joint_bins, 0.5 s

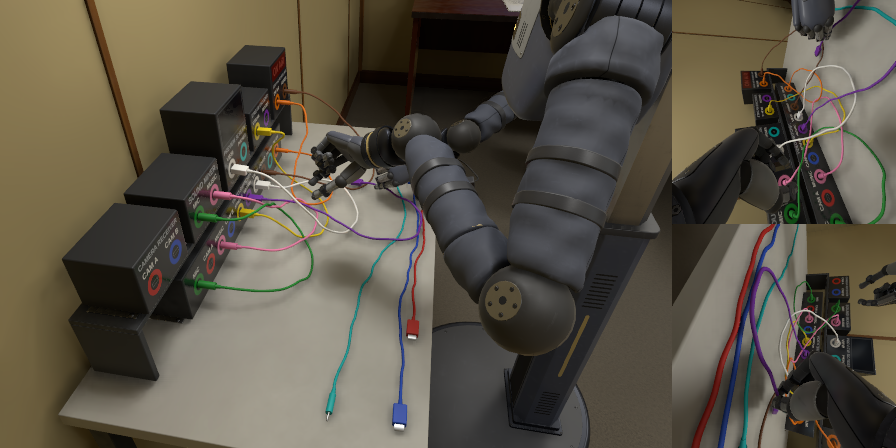R joints -23 33 -43 117 -51 -40 11, 344 -149 34, 65 -40 -65, 55 83 4, 0, tips 16 39 126, 18 54 126, 7 45 63, -10 43 56, -22 42 51. L joints 13 46 -53 136 -5 -58 -12, 435 123 193, 71 26 -65, -35 94 -1, 15, tips 15 -26 124, 15 -68 125, 6 -43 74, -10 -41 66, -22 -39 60. Torso joints 800. Base. Camera 266 829 673, 15 -78 -61, -98 -18 0

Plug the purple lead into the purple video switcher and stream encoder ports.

121 124 134 117 105 146 152 0 128 128 128 128 128 128 128 128 128 128 128 128 128 128 128 128 128 128 128 128 128 128 39 128 128 128 128 128 128 128 128 128 128 128 128 128 128 128 128 128 128 128
